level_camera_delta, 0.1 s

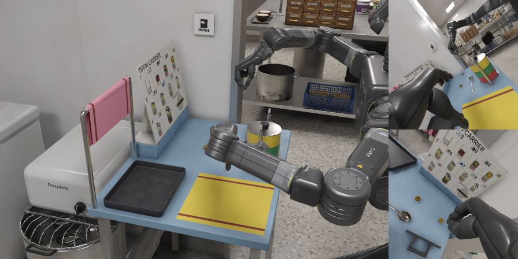R 199 598 1559, 0 100 0, -98 0 20, 0, tips 15 44 123, 23 52 125, 6 50 125, -10 40 63, -21 39 58. L 104 614 1082, 6 86 50, -10 50 -86, 96, tips 15 12 123, 21 -106 124, 4 -106 125, -13 -107 122, -28 -104 102. Base. Camera 1642, 0 45 89, 100 0 0

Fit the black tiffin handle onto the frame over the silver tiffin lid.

R515533498500499502507t500492501i500506500m501508501r500500502l500500501 L500500500 B500500500
